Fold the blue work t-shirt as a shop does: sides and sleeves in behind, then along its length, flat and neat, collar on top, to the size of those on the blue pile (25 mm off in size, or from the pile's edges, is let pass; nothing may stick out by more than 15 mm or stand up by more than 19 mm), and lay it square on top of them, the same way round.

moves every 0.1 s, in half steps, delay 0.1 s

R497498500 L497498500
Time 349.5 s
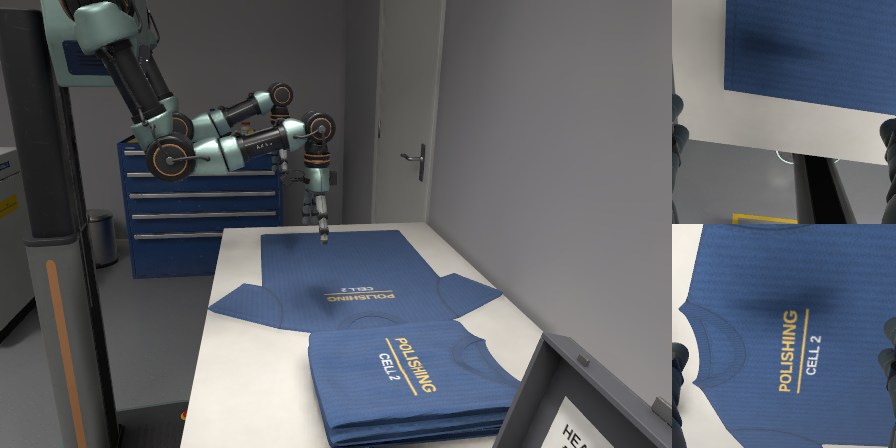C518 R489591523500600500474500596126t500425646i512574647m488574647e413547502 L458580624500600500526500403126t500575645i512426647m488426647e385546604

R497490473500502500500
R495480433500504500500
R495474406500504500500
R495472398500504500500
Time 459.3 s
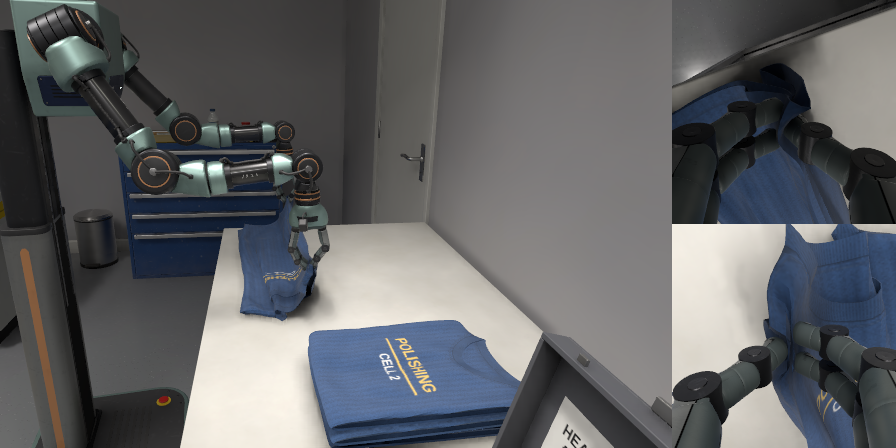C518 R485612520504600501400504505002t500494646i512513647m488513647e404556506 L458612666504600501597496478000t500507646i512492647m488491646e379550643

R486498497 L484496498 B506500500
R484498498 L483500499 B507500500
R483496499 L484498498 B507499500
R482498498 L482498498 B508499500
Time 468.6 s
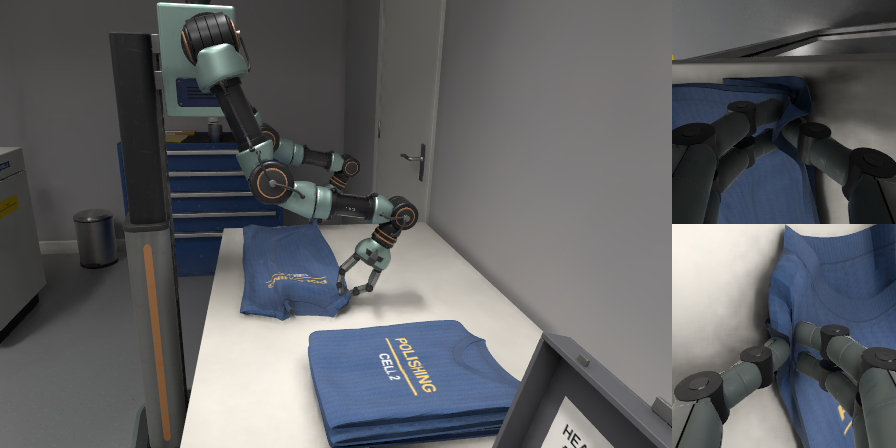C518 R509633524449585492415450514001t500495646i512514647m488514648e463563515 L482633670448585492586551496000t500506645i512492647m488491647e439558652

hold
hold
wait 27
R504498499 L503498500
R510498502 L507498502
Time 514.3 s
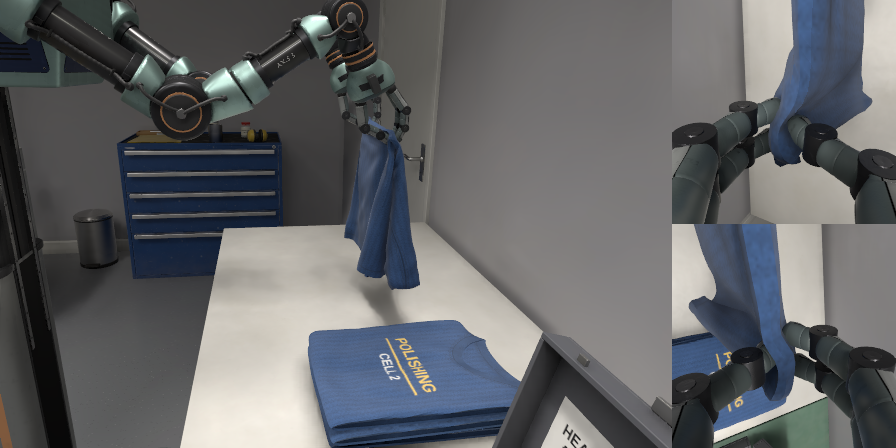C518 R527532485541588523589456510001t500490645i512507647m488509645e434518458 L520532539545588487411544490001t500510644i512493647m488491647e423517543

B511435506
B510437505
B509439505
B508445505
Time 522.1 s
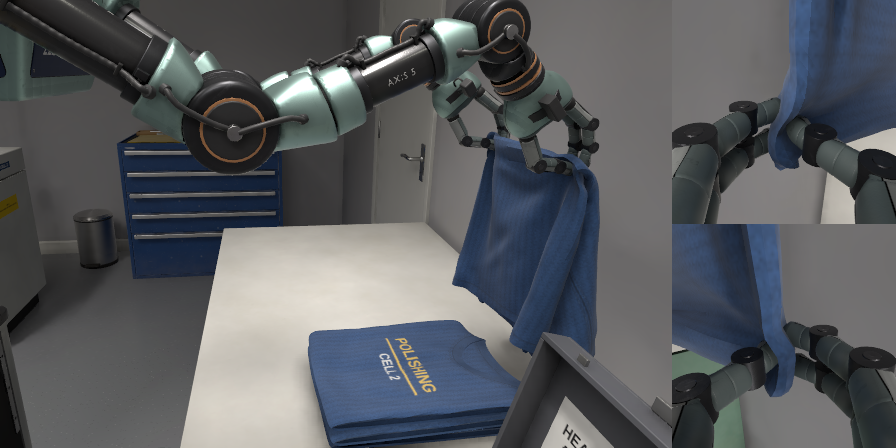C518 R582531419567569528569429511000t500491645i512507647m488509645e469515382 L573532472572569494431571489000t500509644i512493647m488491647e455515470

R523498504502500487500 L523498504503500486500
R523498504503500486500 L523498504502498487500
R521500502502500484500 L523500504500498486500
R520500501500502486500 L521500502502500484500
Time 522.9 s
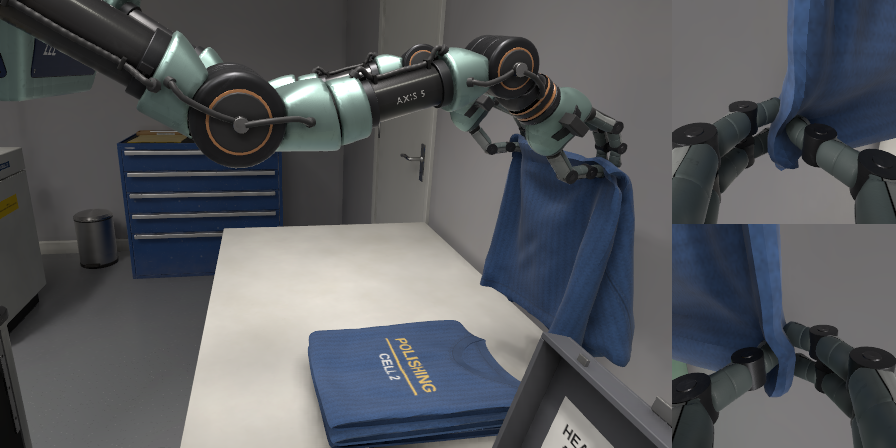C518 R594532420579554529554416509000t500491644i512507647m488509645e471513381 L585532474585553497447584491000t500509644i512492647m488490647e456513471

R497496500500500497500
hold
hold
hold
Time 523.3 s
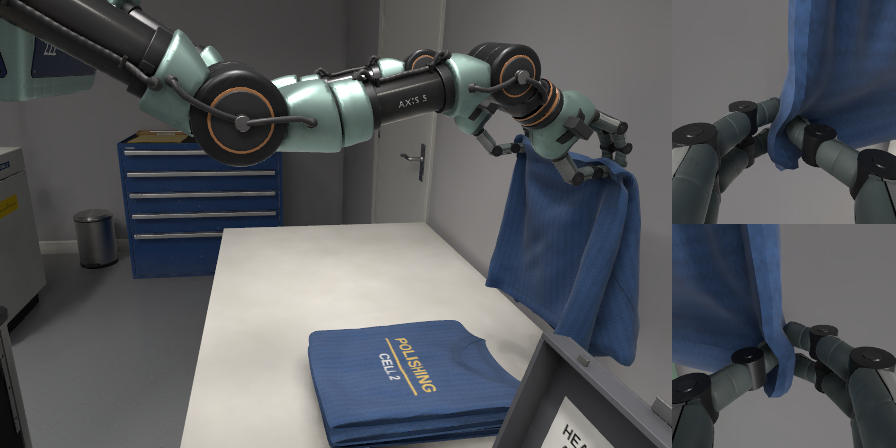C518 R595532420581552529551415509000t500491644i512507647m488509645e471513381 L586532474586552498448585491000t500509644i512492647m488490647e456513471

R496498498
hold
R494496497
R494496497
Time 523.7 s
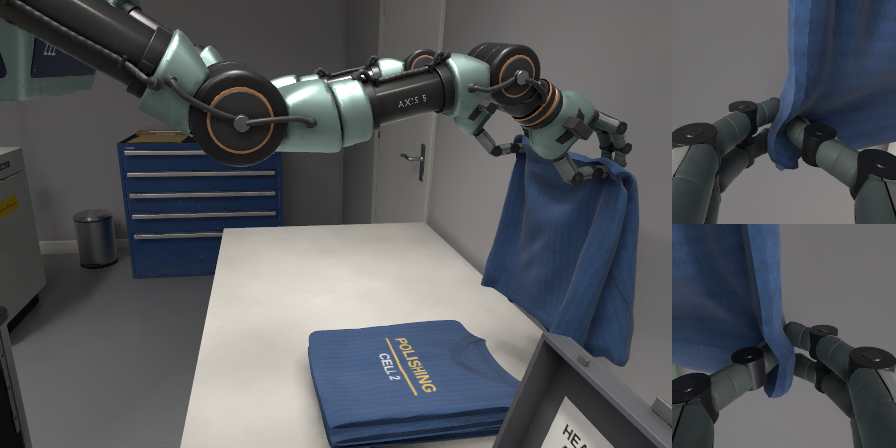C518 R595532420581552529551415509000t500491644i512507647m488509645e471513381 L586533474586552498448585491000t500509644i512492647m488490647e456513471

hold
hold
hold
hold
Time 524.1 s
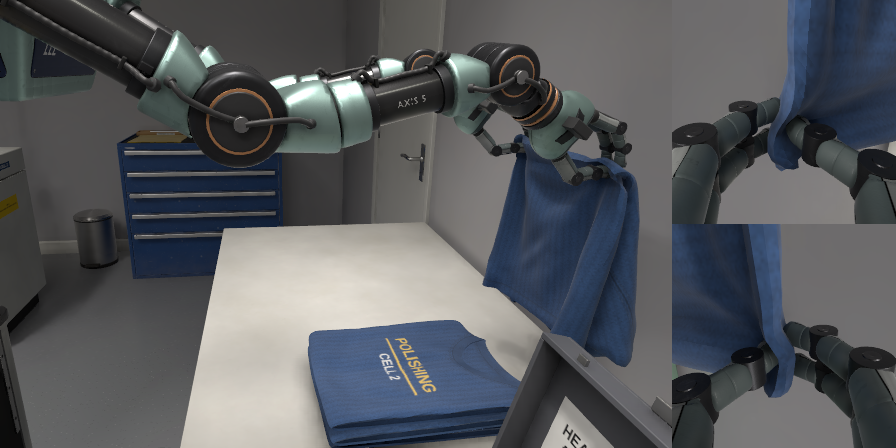C518 R595532420581552529551415509000t500491644i512507647m488509645e471513381 L586532474586552498448585491000t500509644i512492647m488490647e456513471

hold
hold
hold
hold
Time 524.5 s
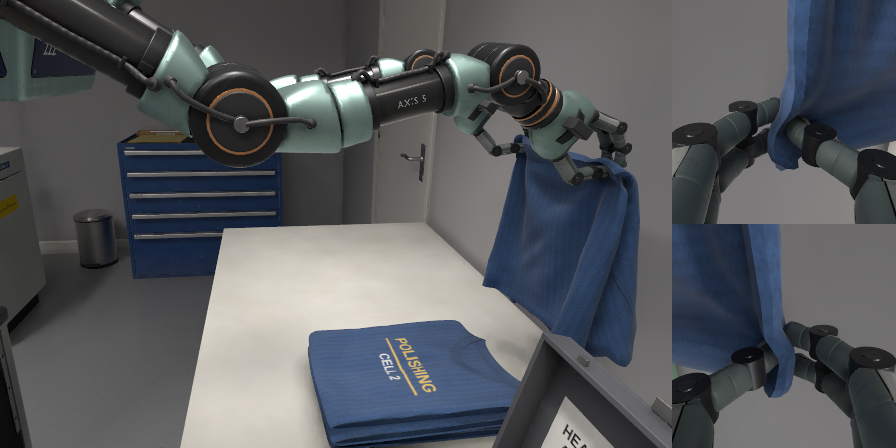C518 R595532420581552529551415509000t500491644i512507647m488509645e471513381 L586533474586552498448585491000t500509644i512492647m488490647e456513471

hold
hold
R496500498 L494500500
R496512498e504508499 L494512500e504508504
R496528498e506524500 L497528500e504524504
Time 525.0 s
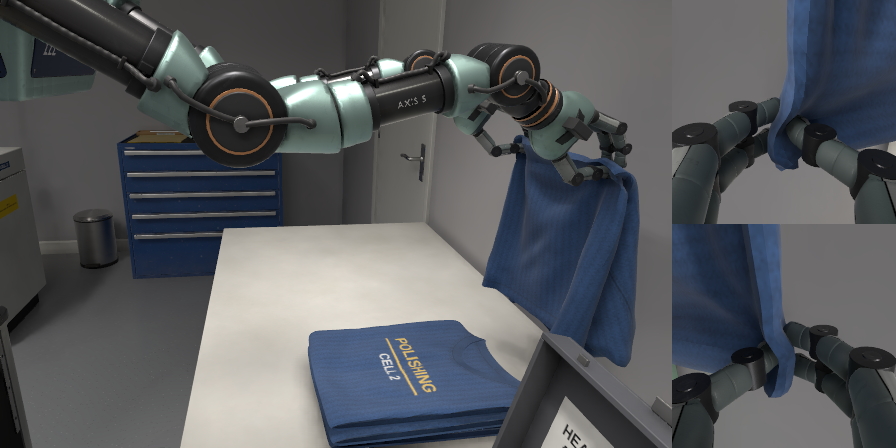C518 R595533420581551529551415509000t500491644i512507647m488509645e471513381 L586533474586552498448585491000t500509644i512492647m488490647e456513471

R497542500e504536499 L497542500e504536504
R497546500e504536499 L497546500e504538504
R497546500e504536499 L497546500e503536503
R496542498e504536499 L494542500e503538503
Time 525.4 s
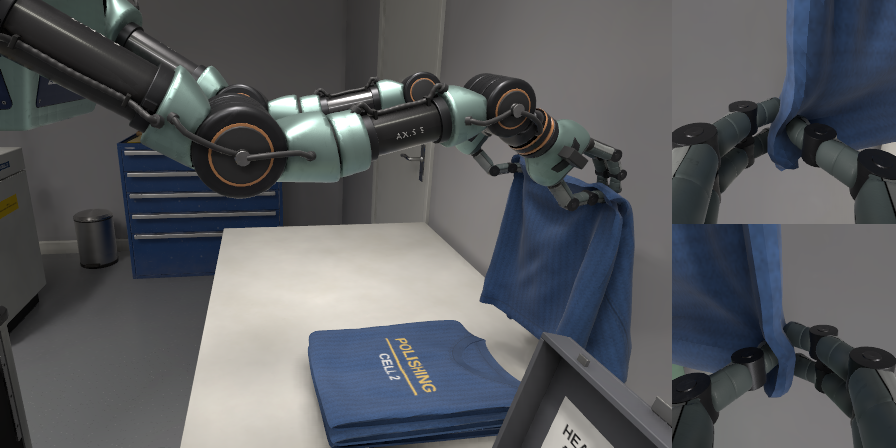C518 R595543420581552529552415509000t500491644i512507647m488509645e471521381 L586543474586552498448585491000t500509644i512492647m488490647e456521471

R496536498e504536499 L494536500e503536503
R494536500e504536499 L494536500e504534504
R494540500e504536499 L496540498e506534503
R496536498e504534499 L497536500e506532503
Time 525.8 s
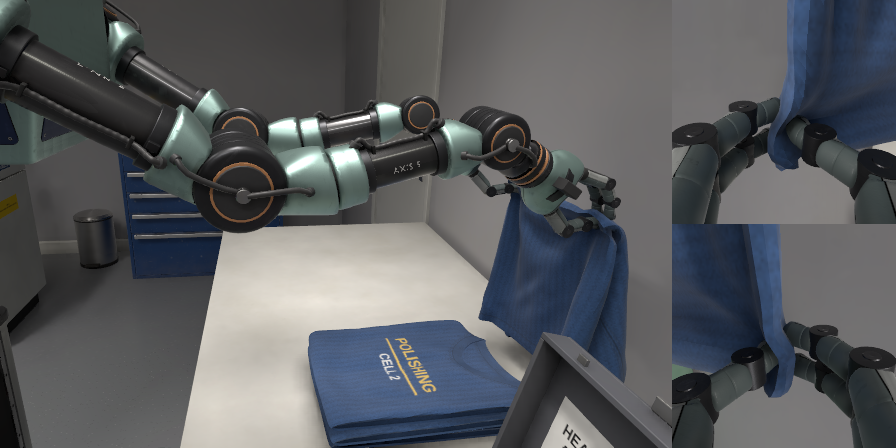C518 R595552420581552529551415509000t500491644i512507647m488509645e471531381 L586553474586552498448585491000t500509644i512492647m488490647e456531471

R496528498e506532500 L497528500e506532503
R496514498e507522499 L496514498e506524503
hold
hold
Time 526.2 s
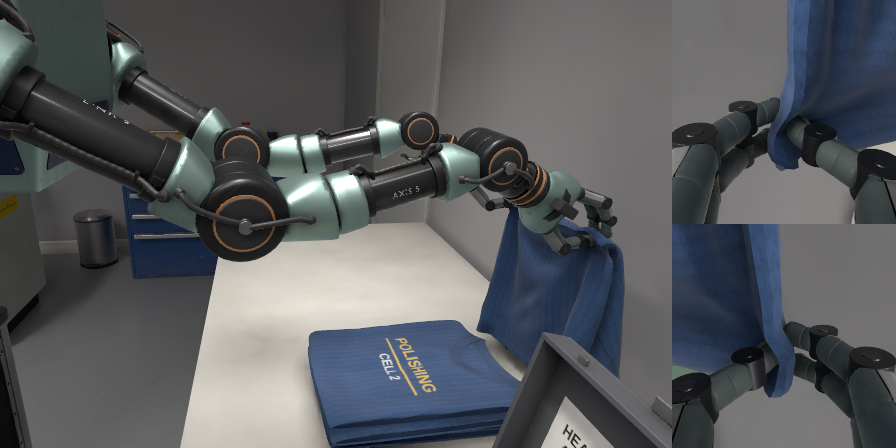C518 R595558420581552529551415509000t500491644i512507647m488509645e471539381 L586558474586552498448585491000t500509644i512492647m488490647e456539471

hold
hold
hold
hold
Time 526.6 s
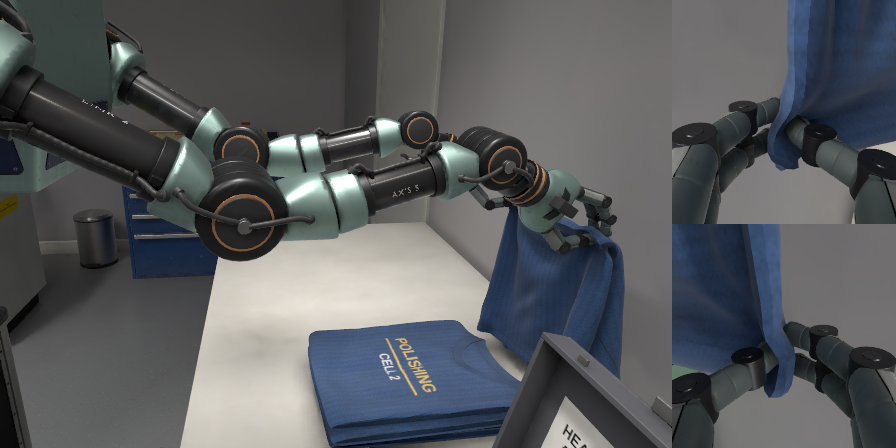C518 R594558420581552529551415509000t500491644i512507647m488509645e471539381 L586558474586552498448585491000t500509644i512492647m488490647e456539471

B493500500
B479500499
B463500499
B453500499
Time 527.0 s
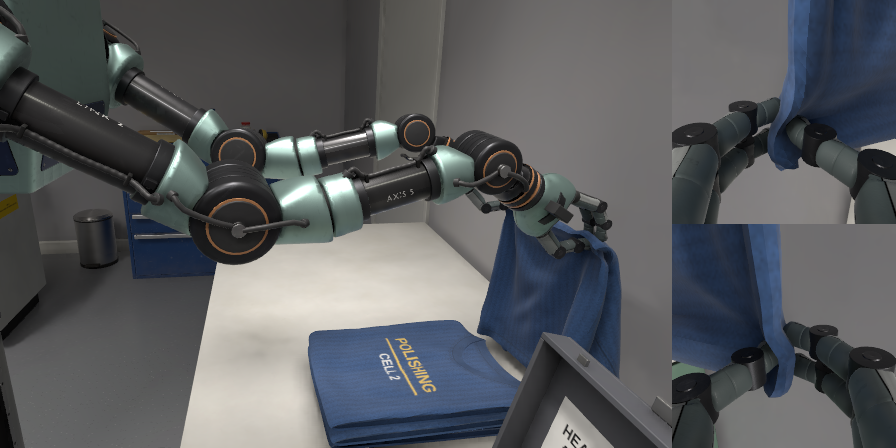C518 R591560419580552529552415509000t500491644i512507647m488509645e467539380 L583560473585552498448585491000t500509644i512492647m488490647e453539470

B451500500
B457500500
B470500499
R518514502 B486500499
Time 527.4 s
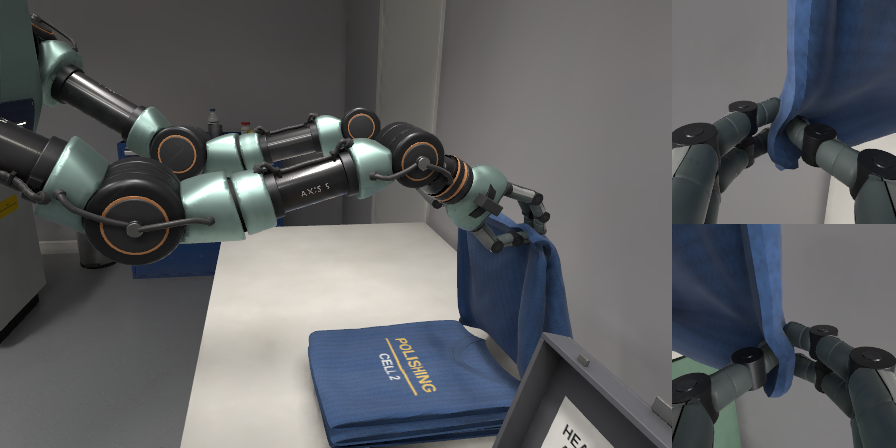C518 R567556415581551529551414508000t500491644i512507647m488509645e447539377 L558556469586551498449586492000t500509644i512492647m488490647e433539467

hold
hold
hold
hold
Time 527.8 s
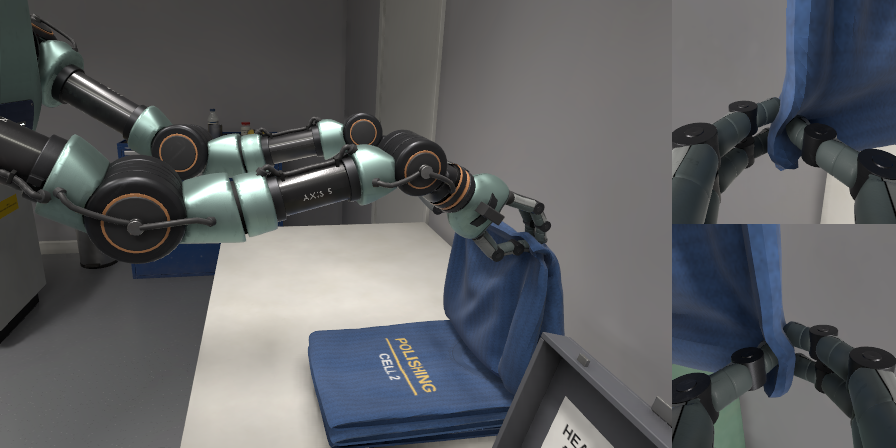C518 R569559415580552528552415509000t500491644i512507647m488509645e444538376 L561560469585552498448585492000t500509644i512492647m488490647e430538467

hold
hold
hold
hold
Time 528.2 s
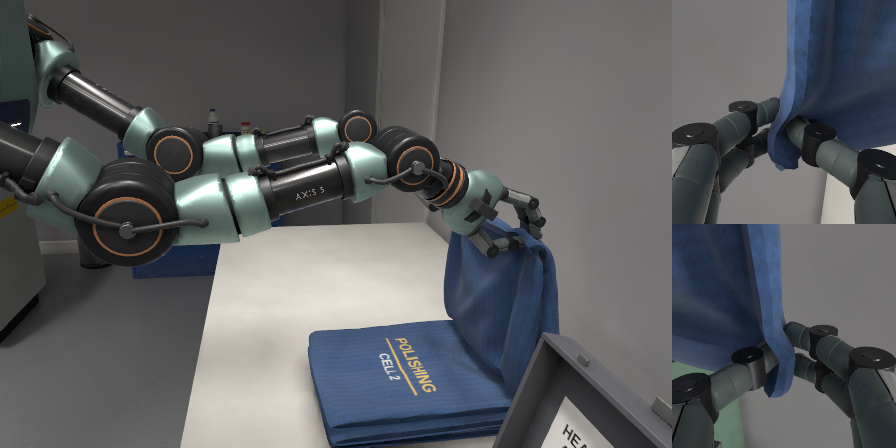C518 R567557415581551529551415509000t500491644i512507647m488509645e444539376 L559558468586551498449585492000t500509644i512492647m488490647e430539466

L501500501
hold
L493494498
hold
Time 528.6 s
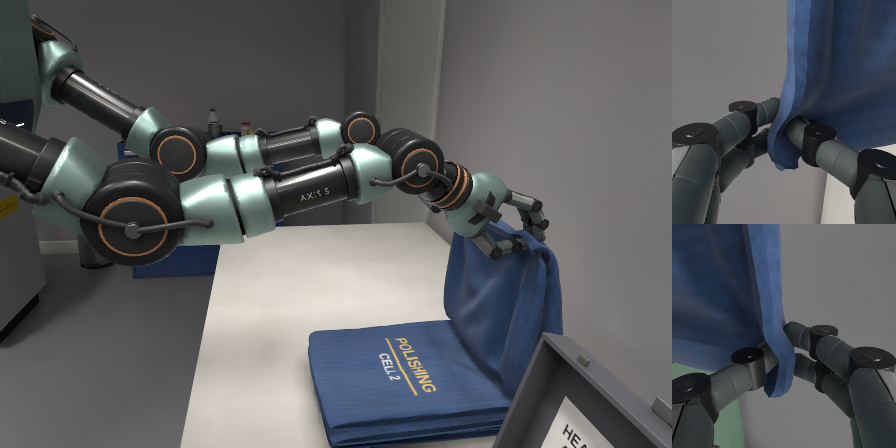C518 R568558415581552529551415509000t500491644i512507647m488509645e444538376 L560558469586552498448585492000t500509644i512492647m488490647e430538467

hold
hold
hold
hold
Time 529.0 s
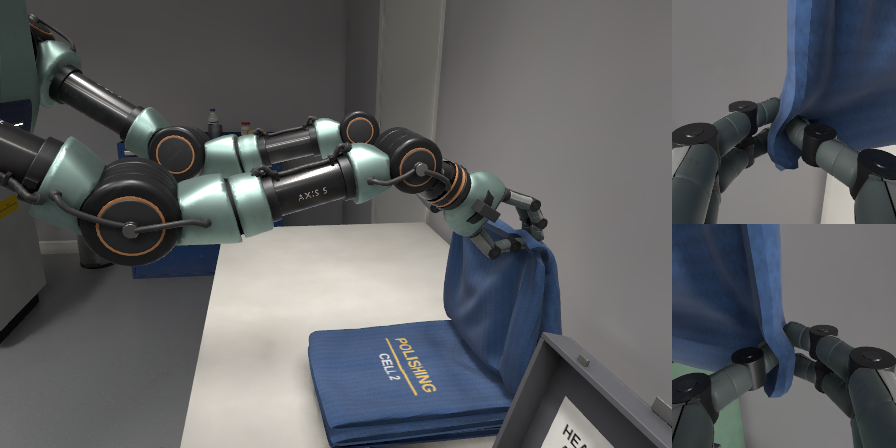C518 R568558415581552529551415509000t500491644i512507647m488509645e444538376 L559558468586552498448585492000t500509644i512492647m488490647e430538467

hold
L494496500
hold
hold
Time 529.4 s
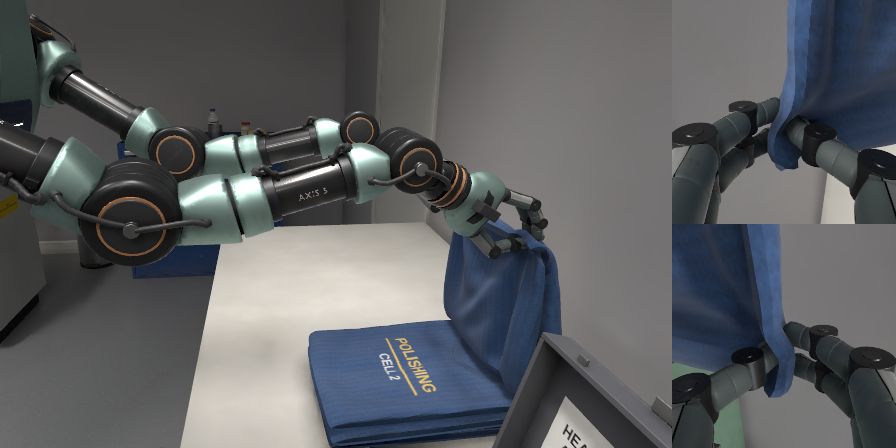C518 R568558415581552529551415509000t500491644i512507647m488509645e444539376 L559558468586552498448585492000t500509644i512492647m488490647e430539466

hold
hold
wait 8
R486504497500498506500 L486504497498502504500
R476512495500498511500 L476512495497502511500
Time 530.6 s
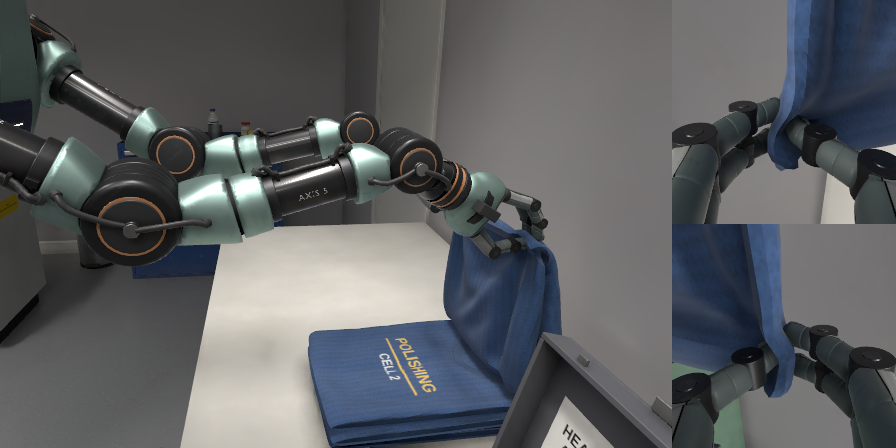C518 R567558415580552529552415509000t500491644i512507647m488509645e444539376 L559558468585552497448585492000t500509644i512492647m488490647e429539466

R475516494501498513500 L473516495495502513500
R475518494501496513500 L473516495495504513500
R475518494500496514500 L475516496495504513500
R476518495500498514500 L475516496495502513500
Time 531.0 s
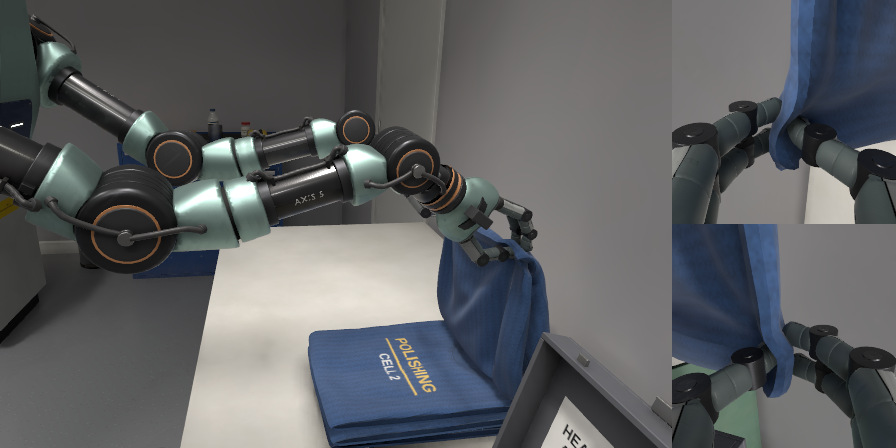C518 R563562414575559530559420509000t500491644i512507647m488509645e443541375 L555562467581559494441580490000t500509644i512492647m488490647e428541467

R475516496502498514500 L475518496495502515500
R473516495502496514500 L475518496497504514500
R475518494500496514500 L473516495495504513500
R476518495500498514500 L473518495495502513500
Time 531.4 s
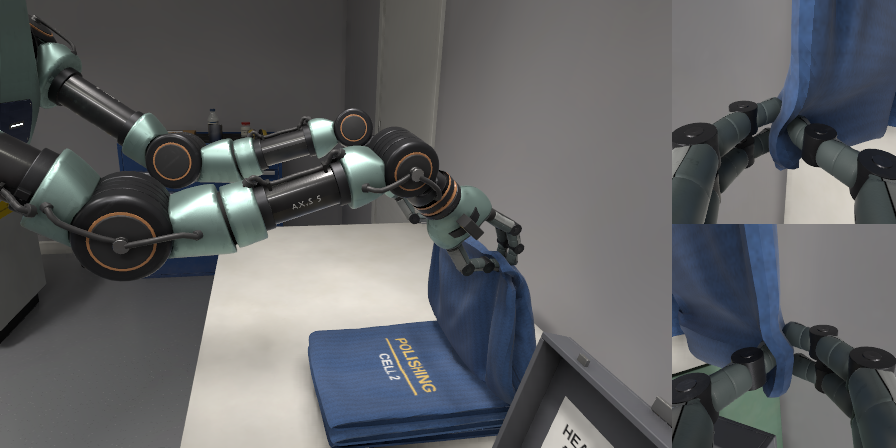C518 R558566413568566532567427510000t500491644i512507647m488509645e442542374 L550567467574567491433573489000t500509644i512492647m488490647e428542467

R475518496501498513500 L475516496495502513500
R473518495500498511500 L473518498497502511500
R473518495498498513500 L472518496497500511500
R473518495498500513500 L473518495497500511500
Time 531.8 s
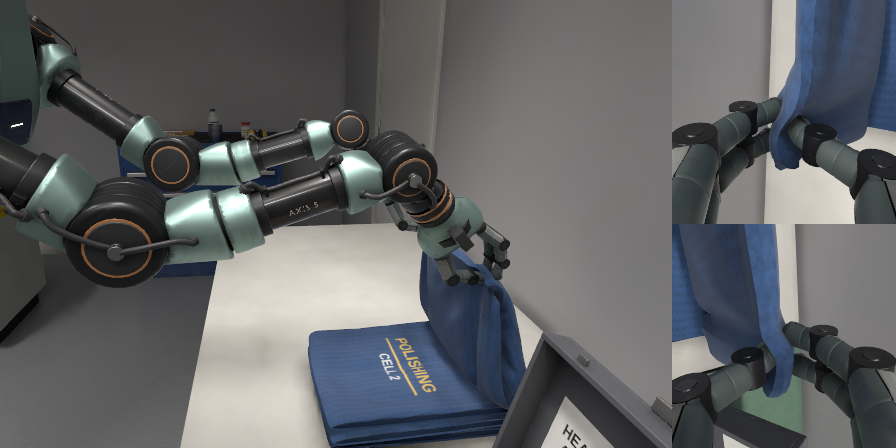C518 R553571412560572533574433511000t500491644i512507647m488509645e441544373 L544571466568573487426567488000t500509644i512492647m488490647e426544468

R475518496500500511500 L476518495497502511500
R475520496500498511500 L475520496497502511500
R473520495500498511500 L473520498497500511500
R473520495500500511500 L472520496497500511500
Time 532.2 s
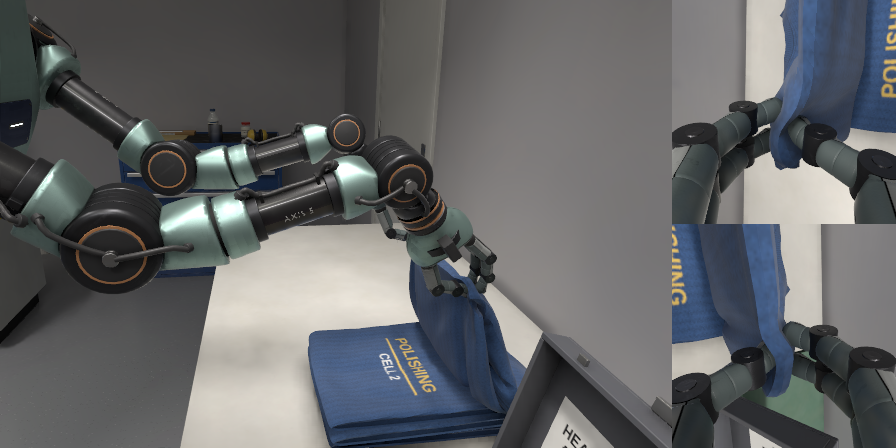C518 R548576411553578533579441513000t500491644i512507647m488509645e440545373 L539576465561578485421560487000t500509644i512492647m488490647e425545468

R473520495500500511500 L472520496497500511500
R473520495500500511500 L473518498497500511500
R475520496500498511500 L475518496498502513500
R475520496500498511500 L475520496497502511500
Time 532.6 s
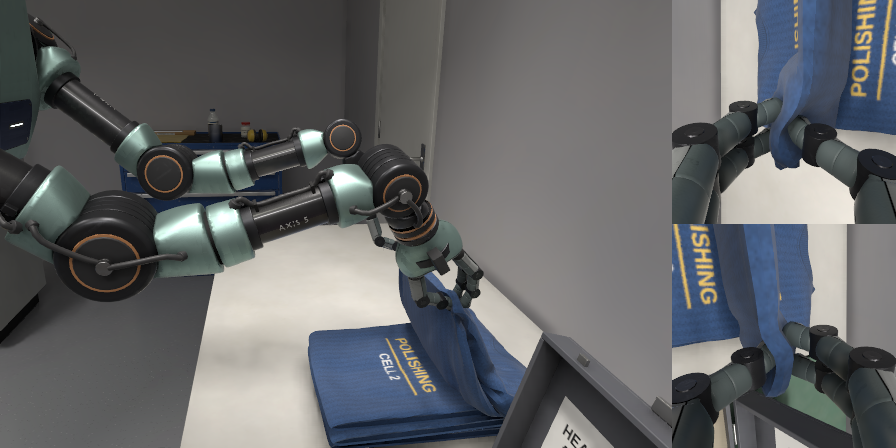C518 R542582410545583533585448513000t500491644i512507647m488509645e438548372 L533582464553583483415551486001t500509644i512493647m488490647e423547468

R484510498498500507500 L484512498498500507500
R492502500
hold
hold
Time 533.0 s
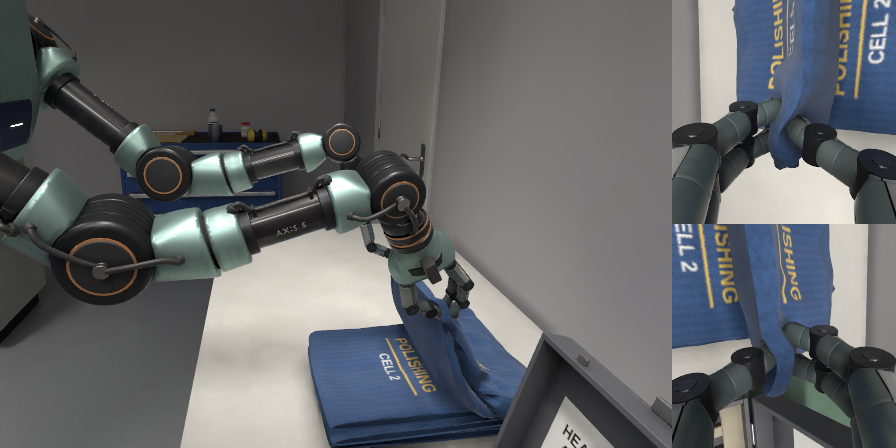C518 R539584410542585532587452514000t500491644i512507647m488509645e438548372 L531584464549585482413548486001t500509644i512493647m488491647e423548468

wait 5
R486508500501500499500 L483508499499500499500
R472518499503498497500 L470520498499500496500
R466522499 L465524497499502496500
R466522496503498497500 L466522496
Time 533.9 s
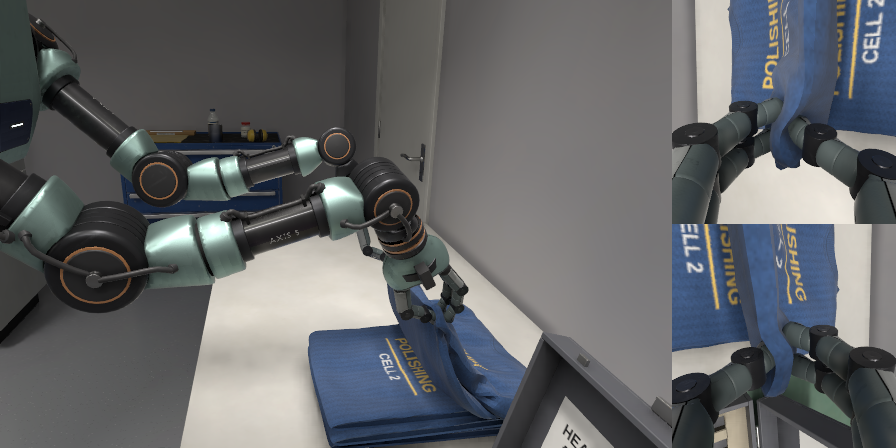C518 R537587410542584533586451514000t500491644i512507647m488509645e435551372 L528587463550584482414549486001t500509644i512493647m488491647e420551467

R469524496 L469522499499500499500
R470526498501500499500 L470524498497500497500
R470526498503500497500 L470526498499502496500
R469524496503498497500 L470524498
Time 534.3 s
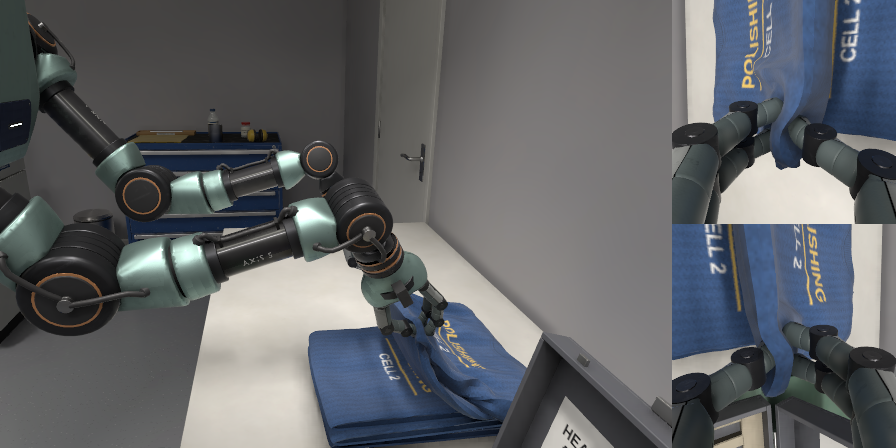C518 R530592409543583535585450513000t500491644i512507647m488509645e428557372 L521592463552583480415550486001t500509644i512493647m488491647e412558466

R469524496 L469524496499500499500
R469524496501498499500 L470524495497500497500
R469526496502500496500 L469526496499502496500
R470528495502500496500 L470526498500502494500
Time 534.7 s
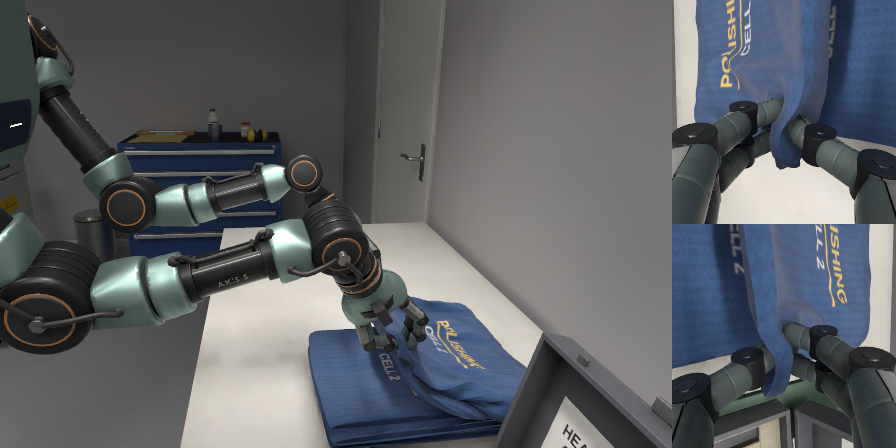C518 R524598409544582537584448514000t500491644i512507647m488509645e420562371 L515598462554582479416552486000t500509644i512493647m488491647e405563465

R469528496502498496500 L469528496499500496500
R469526496503498494500 L469528496499500496500
R469528496503500494500 L468528495499500496500
R470526495502500496500 L470526495500500494500
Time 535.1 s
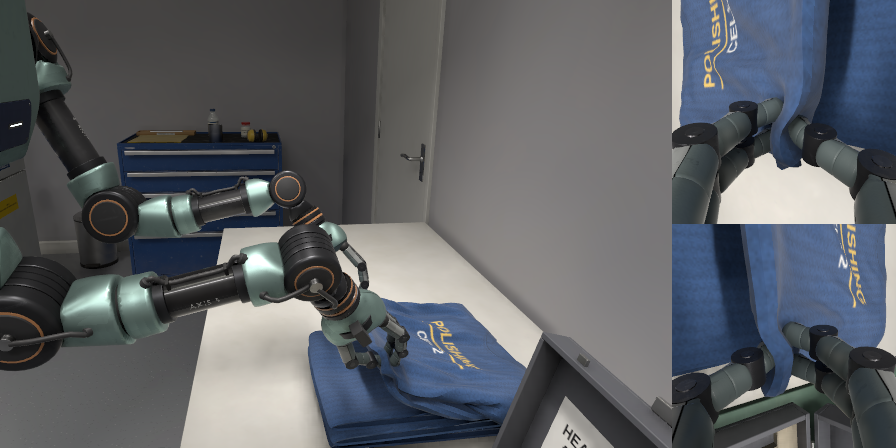C518 R518605408547580538582445513000t500491644i512507647m488509645e412567370 L509605461556580478417555487000t500509644i512493647m488491647e397567464

R473524495502500496500 L473524495500502494500
R476522495502498496500 L475524496499502496500
R476522495502498496500 L477520496
R477518496 L477518496500500497500
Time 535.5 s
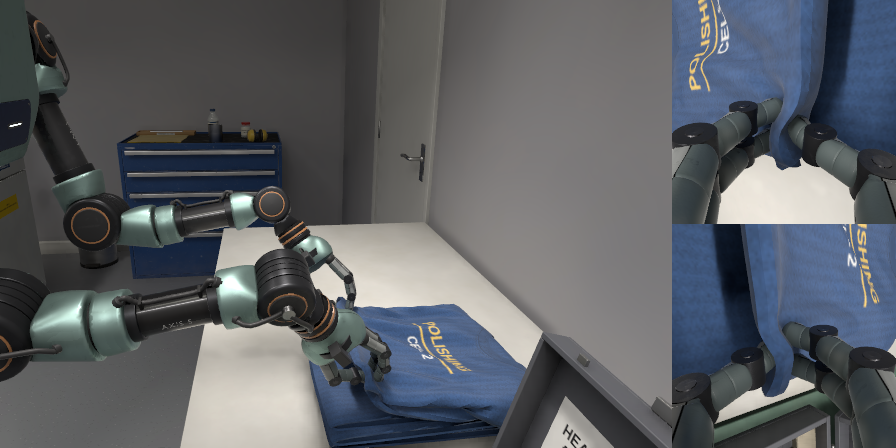C518 R512610407549578540581442513000t500491644i512507647m488509645e405570369 L504610460559577477419558487000t500509644i512492647m488491647e390570463

R479516498500500497500 L477516496
R479516498 L477516496500500497500
R480514497501500499500 L480514497
R482512495503500497500 L482512498500500497500
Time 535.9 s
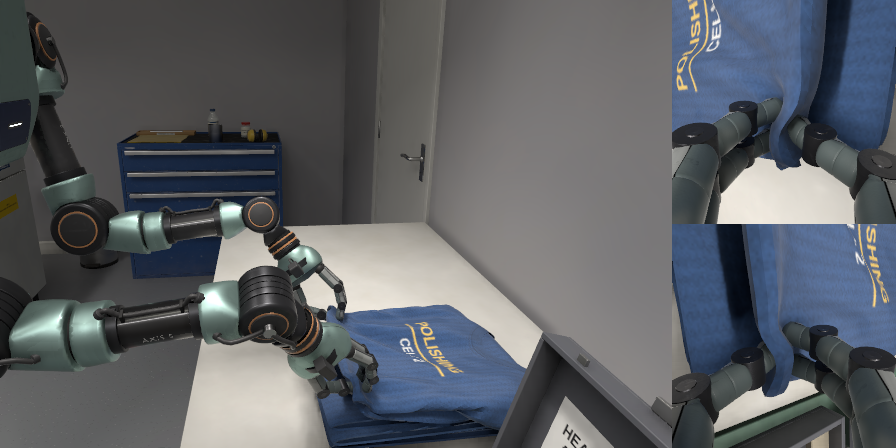C518 R508615406551576540579441513000t500491644i512507647m488509645e400572368 L499615460561576478421559487000t500509644i512492647m488490647e385572462

R483512497 L483512497499500496500
R484510498500498497500 L484510498
R489504500 L489506500
hold
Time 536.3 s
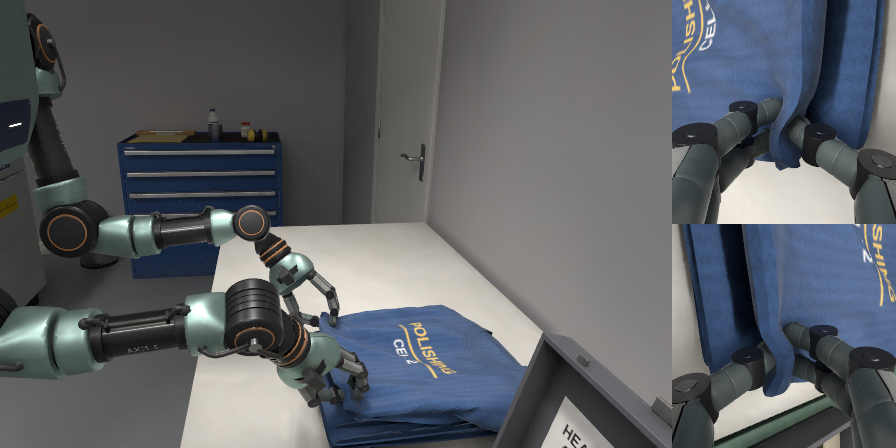C518 R505618405552575541578439512000t500491644i512507647m488509645e396573367 L496618459562575477422561487001t500509644i512492647m488490647e380573461

hold
hold
hold
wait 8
R496500498501500499500 L494500500501502499500
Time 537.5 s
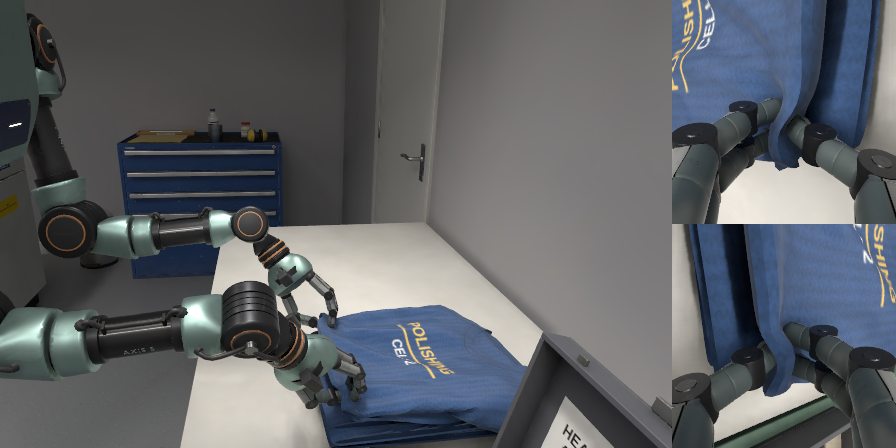C518 R504618405552575541578439513000t500491644i512507647m488509645e395573367 L496618459562575477422561487001t500509644i512492647m488490647e380573461

R493502498 L493502498500502497500
R490502498500500497500 L490502498
R490502498502500496500 L487502498500500497500
R490502498 L489502500500500497500
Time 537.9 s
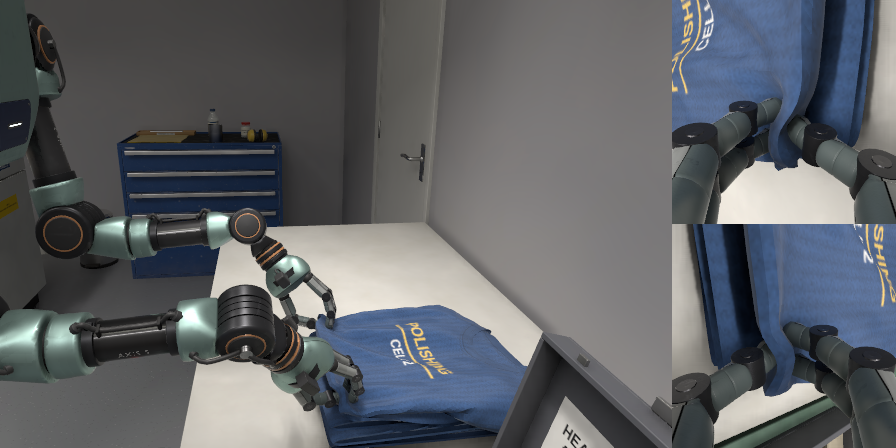C518 R503619405553574542577437512000t500491644i512507647m488509645e394573367 L495619459563574477423562488001t500509644i512492647m488490647e379574461

R490502498500500497500 L490502498500500497500
R490502498 L490502498500500497500
R490502498500498497500 L490502498500500497500
L493502498
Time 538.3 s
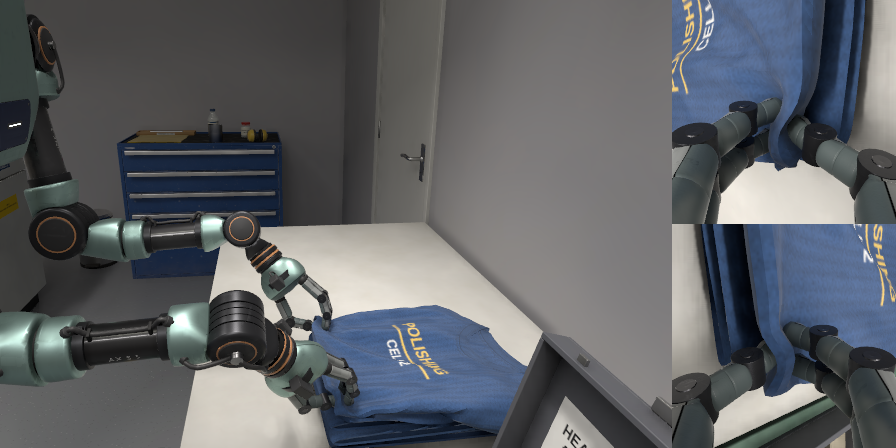C518 R501620405555572542576436512000t500491644i512507647m488509645e391574366 L493619459565572477424564488001t500509644i512492647m488490647e376574461

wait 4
R497498500
Rt500524486i500477488m500484493 Lt500476486i500522488m500522489
R497496500t500511493i500490494m500495497 L497496500t500489493i500509493m500510494
Rt500491500i500511499m500511501 Lt500509500i500490499m500491499
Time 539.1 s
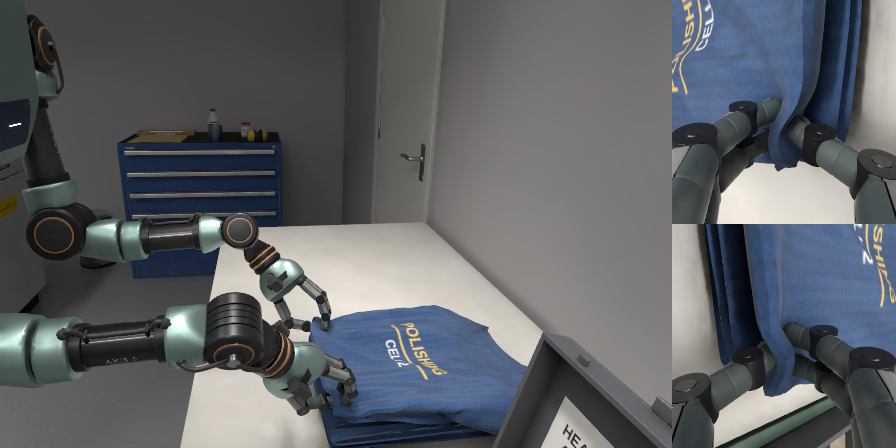C518 R501620405555572542575436512000t500491644i512507647m488509645e390574366 L492620458565572477424564488001t500509644i512492647m488490647e375574460

R497496500t500479501i500520499m500520502 L497496500t500521501i500479499m500481499
R497496500t500477502i500524500m500521502 Lt500523502i500478500m500479500
R497494500t500484501i500517500m500514501 L500494500m500485500
Ri500507500m500505500 L497496500i500494500m500494500
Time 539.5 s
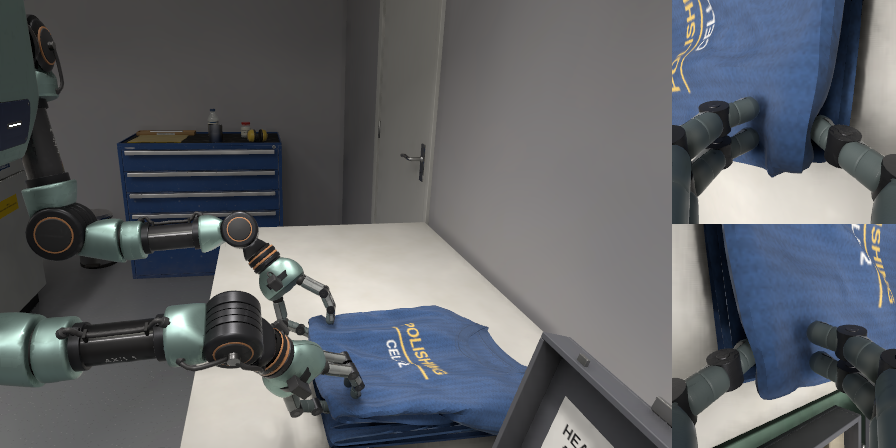C518 R501619405555572542575436512037t500473645i512526647m488528647e390574366 L492619459565572477424564488037t500527645i512473646m488473646e375574460

Rt500498500 L497498500t500506501
R499496499t500501500 L497498500t500505501
R497494500 L497498500t500505501
R494494500 L494498500t500505501
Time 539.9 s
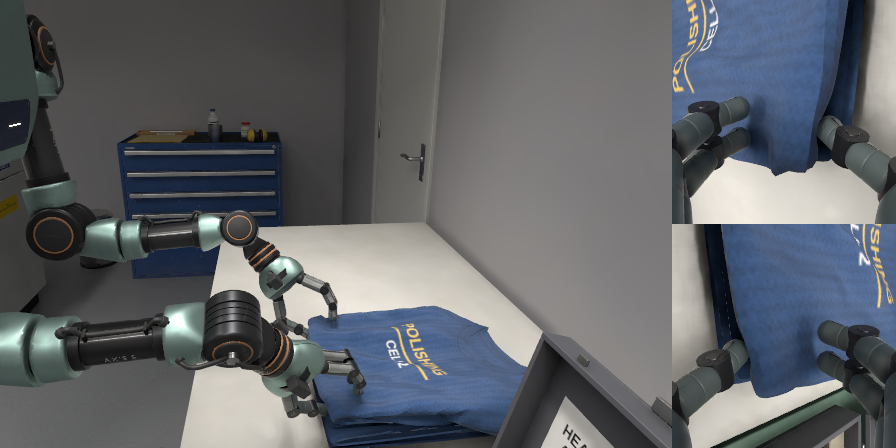C518 R501619405555572542576436512045t500468646i512530646m488530647e390574366 L492619459565572477424564488044t500531645i512470646m488469646e375574460

R492496500501500501500 L492496497499502499500
R487496498 L487496498497502500500t500501500
R480496497 L480496497t500497499
R473496495501498501500 L473496495499502501500
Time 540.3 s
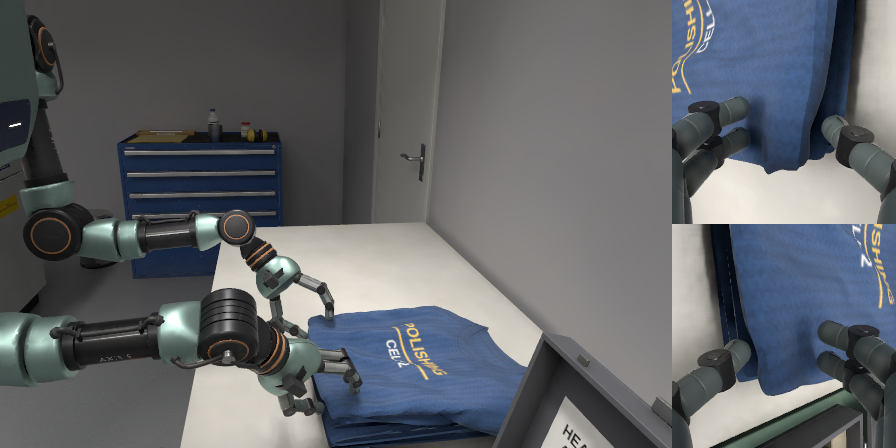C518 R499618405554572543576436512044t500469646i512530646m488530647e389574366 L490618458565572476424564488048t500534646i512470646m488469646e374574461

R466496493 L468496495t500497500
R463496493503498500500 L463496496
R459498494 L461496493499500501500
R465498495501500501500 L463496493
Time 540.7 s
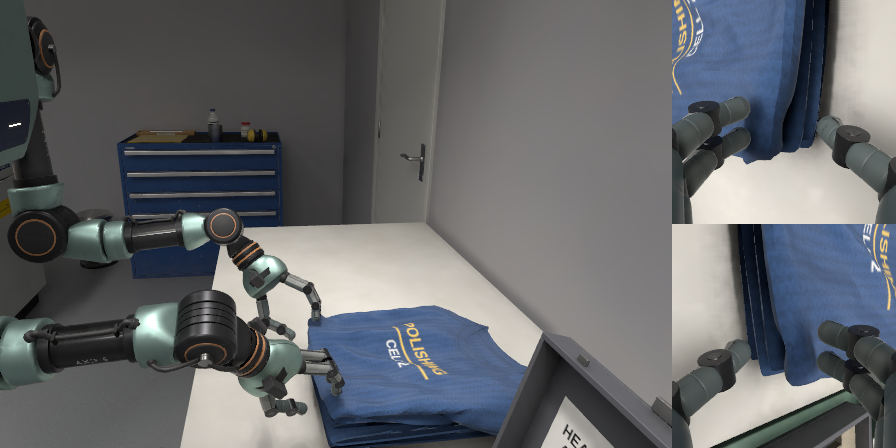C518 R492618403553572545576436512044t500469646i512530646m488530647e383575365 L483618457564573475424563488044t500531645i512470646m488469646e368575459

R480498497 L479498498497502500500
hold
L500500500500500500500
hold
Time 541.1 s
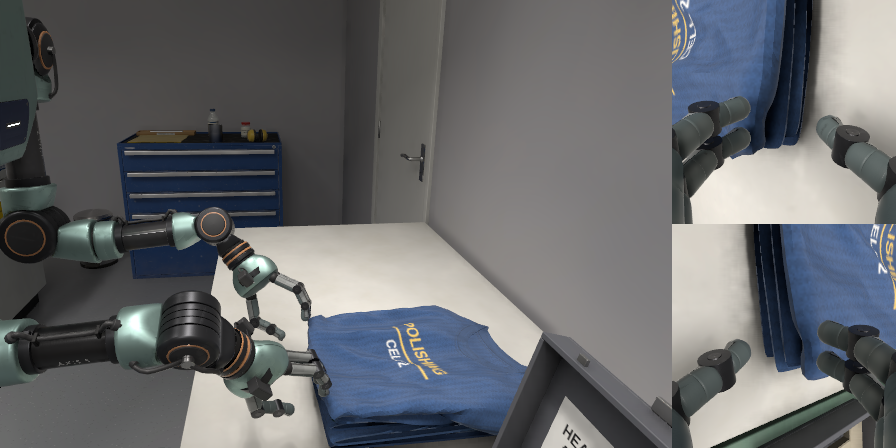C518 R488618403553572545577437512044t500469646i512530646m488530647e379575365 L479618457564572473423563488044t500531646i512470646m488469646e364575459

R497498500
hold
hold
hold
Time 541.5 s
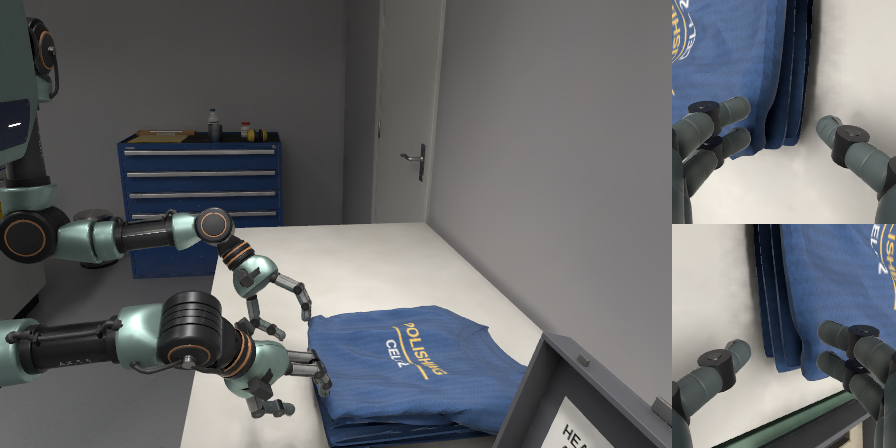C518 R488618403553572545577437512044t500469646i512530646m488530647e378575365 L479618456564572474423563488044t500531646i512470646m488469646e364575459

R502484496505508506500t500493500i500507500m500507500 L500484506493490504500t500507500i500493500m500494500
R505470490512518513500t500485500i500515500m500515500 L500468511486480508500t500516500i500485500m500485500
R506462489514522515500t500478500i500523500m500523500 L500462514483478511500t500523500i500478500m500478500
R506462489512522516500t500476500i500526500m500526500 L501464513483478511500t500525500i500474500m500474500
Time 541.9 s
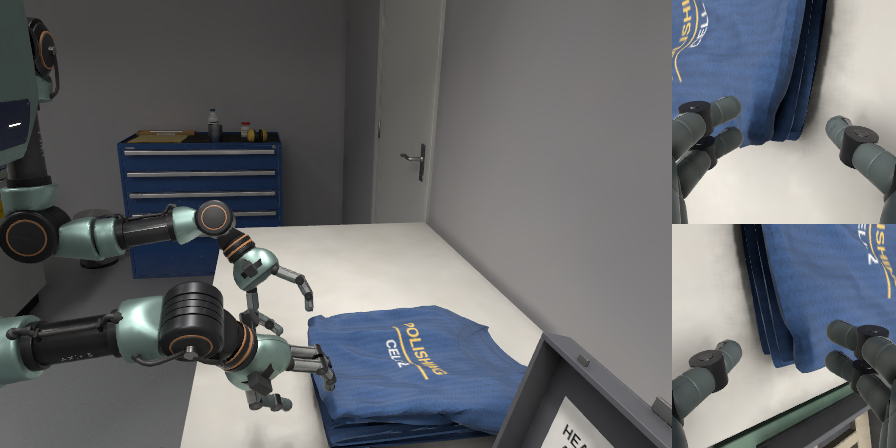C518 R489614402552573544581442502063t500459646i512539647m488539647e379575365 L480614458563573474423559476063t500541646i512460647m488461646e364575459

R509460492512524516500t500472499i500523500m500527499 L504462513483478511500t500528499i500477500m500475500
R510464490514524515500t500478500i500522500m500522500 L508462512483478511500t500521500i500478500m500477500
R512464492514522515500m500514499 L510462510483478511500
R513462493512522516500t500495500 L510462510483478511500t500505500
